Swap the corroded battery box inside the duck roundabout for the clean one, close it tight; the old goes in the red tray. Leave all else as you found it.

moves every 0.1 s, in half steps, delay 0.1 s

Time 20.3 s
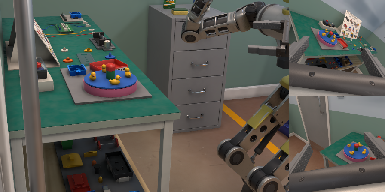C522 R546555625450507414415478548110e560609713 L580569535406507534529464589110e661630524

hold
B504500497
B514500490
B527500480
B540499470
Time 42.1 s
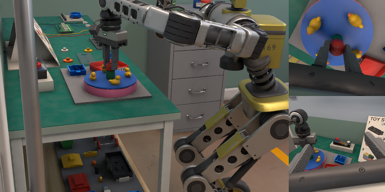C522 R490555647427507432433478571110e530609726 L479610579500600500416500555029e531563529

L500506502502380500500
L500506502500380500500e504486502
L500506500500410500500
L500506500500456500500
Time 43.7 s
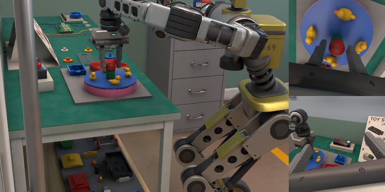C522 R490555646427507432433478571110e530609726 L480610579500600500407500464043e531561529

L500500500500564500500
L500500500500598500500
L500500500500610500500
L500500500500612500500
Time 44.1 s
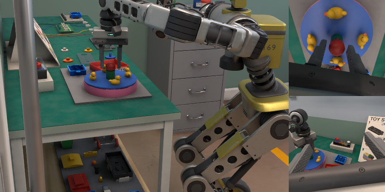C522 R490555646427507432433478571110e530609726 L480610579500600500401500514043e531563529

L500500500500612500500
L500500500500612500500
L500500500500612500500
L500500500500612500500e498506500
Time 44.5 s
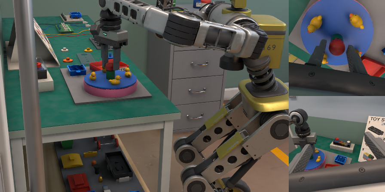C522 R490555646427507432433478571110e530609726 L479610579500600500442500582043e530565529

L500502500500612500500
L500500500500612500500
L500500500500612500500
L500500500500610500500
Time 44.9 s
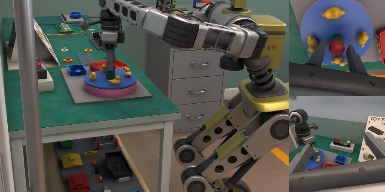C522 R490555646427507432433478571110e530609726 L480610579500600500520500598043e530567529

L500500500500610500500e500502500
L500500500500612500500
L500500500500612500500
L500500500500612500500
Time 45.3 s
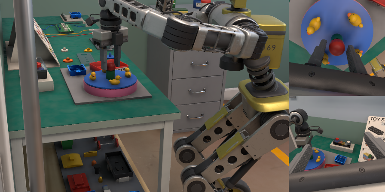C522 R490555646427507432433478571110e530609726 L480610579500600500585500552043e529568529

L500500500500612500500
L500500500500612500500
L500500500500612500500
L500500500500612500500
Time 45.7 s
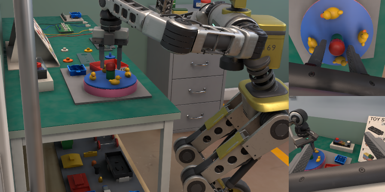C522 R490555646427507432433478571110e530609726 L479610579500600500596500474043e529570529

L500500500500612500500e500500500
L500500500500590500500
L500500500500548500500
L500502500500514500460
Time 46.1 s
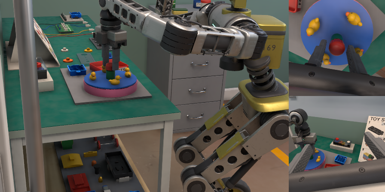C522 R490555646427507432433478571110e530609726 L480610579500600500557500418043e529570529

L500500500500502500460
L500500500500500500468
hold
L500502500500490500500
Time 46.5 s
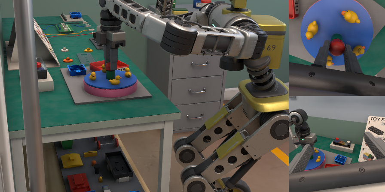C522 R490555646427507432433478571110e530609726 L480610579500600500554500416030e529570529

L500504500500472500500
L500506500500446500500
L500506500500414500500
L500506500500390500500
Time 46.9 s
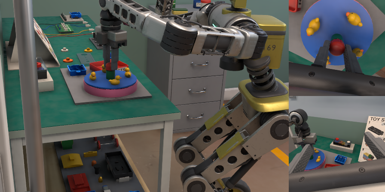C522 R490555646427507432433478571110e530609726 L480610579500600500576500435030e529570529

L500506500500382500500
L500506500500380500500
L500506500500380500500e502490500
L500506500500380500500
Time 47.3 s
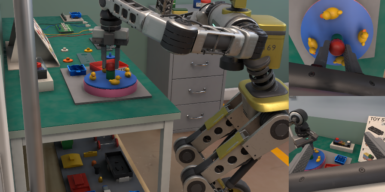C522 R490555646427507432433478571110e530609726 L479610579500600500599500514030e529569529

L500506500500382500500
L500506500502382500500
L500506500502380500500
L500506500500380500500e502492500
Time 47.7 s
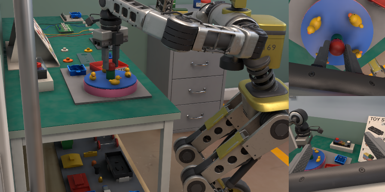C522 R490555646427507432433478571110e530609726 L479610579500600500554500584030e530567529

L500506500500380498500
L500506500502380500500
L500506500500380500500
L500506500500380500500e502488502
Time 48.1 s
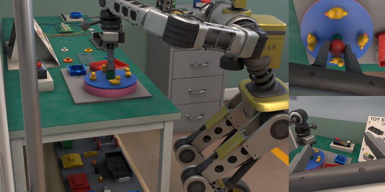C522 R490555646427507432433478571110e530609726 L479610579500600500471500596030e530566529

L500506500502380500500
L500506500502380500500
L500506500502380500500
L500506500502380500500
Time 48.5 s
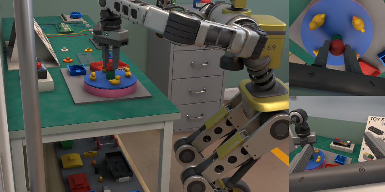C522 R490555647427507432433478571110e530609726 L479610579500600500408500540030e531563529

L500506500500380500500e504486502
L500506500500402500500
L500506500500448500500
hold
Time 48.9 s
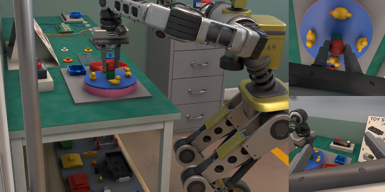C522 R490555646427507432433478571110e530609726 L480610579500600500406500467030e531561529

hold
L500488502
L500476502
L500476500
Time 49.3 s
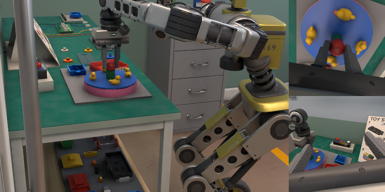C522 R490555646427507432433478571110e530609726 L479609579500600500406500465030e531560530

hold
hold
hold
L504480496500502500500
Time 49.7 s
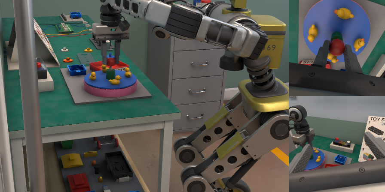C522 R490555646427507432433478571110e530609726 L480606579500600500406500465030e532559530

L509466485500510500500
L524480460500524500500
L540510434500538500500
L551530417500548500500
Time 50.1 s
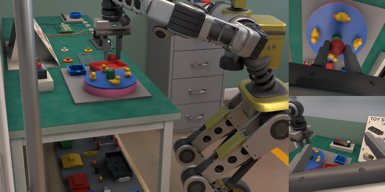C522 R490555647427507432433478571110e530609726 L483603573500600500403500476030e537560523

L555538415500552498500
L551540419500550498500
L544540428500544500500
L532544451500530500500
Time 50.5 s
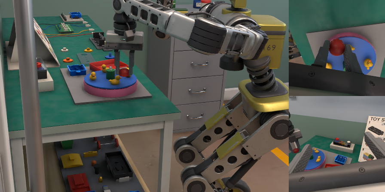C522 R490555646427507432433478571110e530609726 L494611556500600501401500513030e551567509

L518550472498518500500
L507558489
L502560496e504514496
L500552500
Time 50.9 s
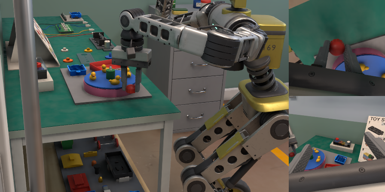C522 R490555646427507432433478571110e530609726 L497622550500600500403500524030e554572506

L500540500500500500518
L500524500
hold
hold
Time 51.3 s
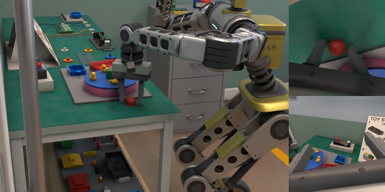C522 R490555646427507432433478571110e530609726 L498629550500600500403500524048e554574506

hold
L498500500
hold
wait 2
L500478500
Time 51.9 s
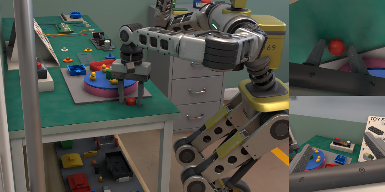C522 R490555646427507432433478571110e530609726 L497629550500600500403500524048e554574506

L500452500
L500426502500504500500
L497416506496510500503
L490430519486530505500
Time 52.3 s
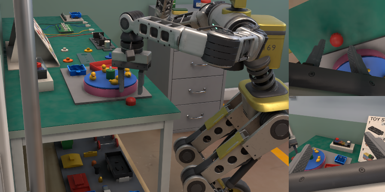C522 R490555646427507432433478571110e530609726 L497615551500600499404500527050e553569507

L481452532479550510500
L475470538475562512500e467466531
L472476541475566516500
L472478545478568520500
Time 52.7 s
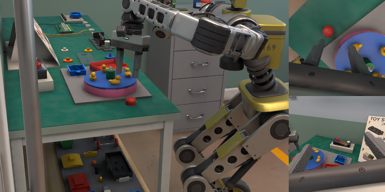C522 R490555646427507432433478571110e530609726 L492607558487598485423500564051e547563513

L470476547480568524500
L468476549482566526500
L470476551486566527500
L471476553491568529500
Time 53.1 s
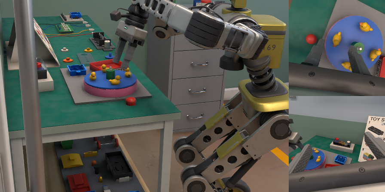C522 R490555646427507432433478571110e530609726 L486602569461591485463500593051e544561516

L472478551495566529500
L476494544496556524500e511510487
L481514536500542520500
L490532521501524512500
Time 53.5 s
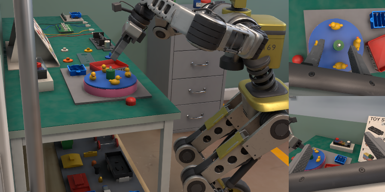C522 R490555646427507432433478571110e530609726 L481601578442582502504500600051e546563514

L497538506
L500524500
L500508500
hold
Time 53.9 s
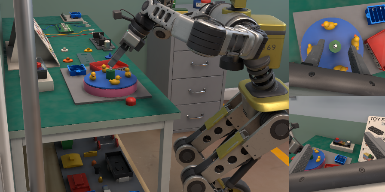C522 R490555646427507432433478571110e530609726 L480606579441581505508500600051e546566513

hold
L494514499
L490528499
L490540499
L492542501
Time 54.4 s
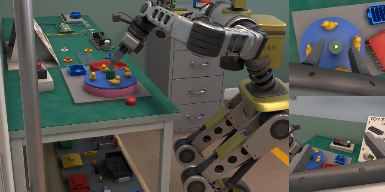C522 R490555646427507432433478571110e530609726 L479610579441581505508500600051e545568513

L496538500
L500528500
L500514500
hold
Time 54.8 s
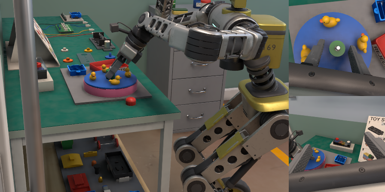C522 R490555646427507432433478571110e530609726 L478617579441581505508500600051e544571513

hold
hold
L500500500500500500460
L500500500500500500460
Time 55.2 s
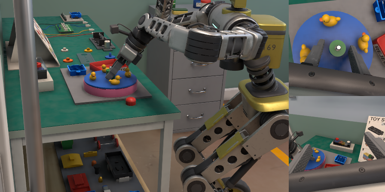C522 R490555646427507432433478571110e530609726 L478617579441581505508500600034e544571513

L500500500500500500466
hold
L500488500
L500470500e504480502
L500448500
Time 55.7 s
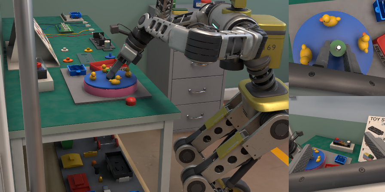C522 R490555646427507432433478571110e530609726 L478616579441581505508500600027e544569513

L500432498
L489436487500498500500
L473454464500494500500
L452480440500488500500
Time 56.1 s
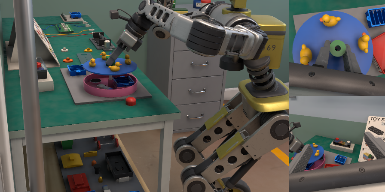C522 R490555646427507432433478571110e530609726 L477603577441581504507500600027e546565513

L436500419500484500500
L427512408500482500500
L425516404500480502500e498512498
L425516404498480502500e494506503
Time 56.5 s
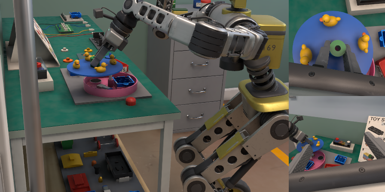C522 R490555646427507432433478571110e530609726 L463603560442581497495499600027e546568512

L425516404498482500500
L425516404500482500500
L425516406500482502500
L434518416498482502500
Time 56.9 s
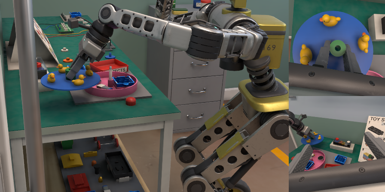C522 R490555646427507432433478571110e530609726 L447607539443581489481499598027e542570514

L446520431498486502500
L462530453500490502500
L480542478
L491552495
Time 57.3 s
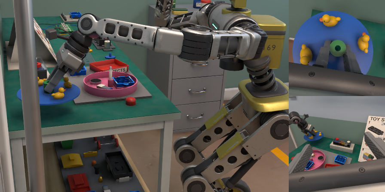C522 R490555646427507432433478571110e530609726 L437613526443581484472499596027e538573518

L498556498
L500552500
L500544502
L500530502500500500523
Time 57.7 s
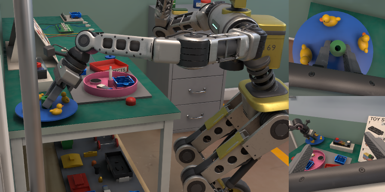C522 R490555646427507432433478571110e530609726 L436624526443581484472499596027e538578517

L500514502
hold
hold
hold
hold
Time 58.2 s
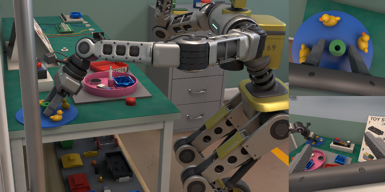C522 R490555646427507432433478571110e530609726 L436627526443581484472499596050e538579517

L500480500
L504460502e500478500
L518442518500500498500e510468495
L538440539500500498536e517466488
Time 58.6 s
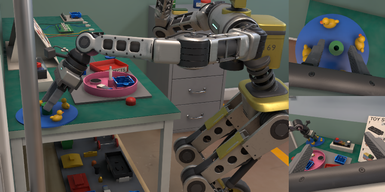C522 R490555646427507432433478571110e530609726 L438620528444581484472500596050e538575517

L558448563500500498500
L575464576502498496500
L582470583501498494500
L582472585
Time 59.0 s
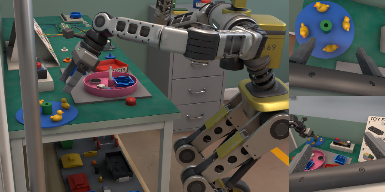C522 R490555646427507432433478571110e530609726 L452610543445582484471500596086e543570513

L582472587502500496500
L582472587501500494500
L582470587501500494500
L582472587501500494500e491468517
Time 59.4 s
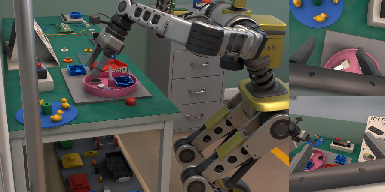C522 R490555646427507432433478571110e530609726 L470604561448584484471500596086e544565514

L582472585e488464523
L580476583502498496500e483464530
L565496570502500496500
L547518552502500496500
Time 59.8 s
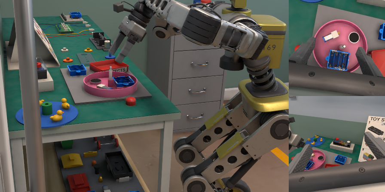C522 R490555647427507432433478571110e530609726 L486600577450585484471500596086e541559519

L527534528502500496500
L509534509
L500522502
hold
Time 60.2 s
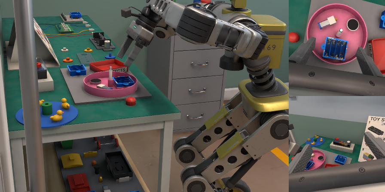C522 R490555646427507432433478571110e530609726 L489606581451586485471500596086e539560521

hold
hold
L500522500500498500500
L500544500500496500500
L500558502
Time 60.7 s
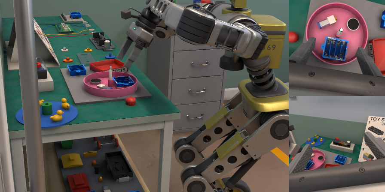C522 R490555646427507432433478571110e530609726 L489609581451586484470500595086e538562521

L500558502500498500500
L500554500
L500542500
L500524500
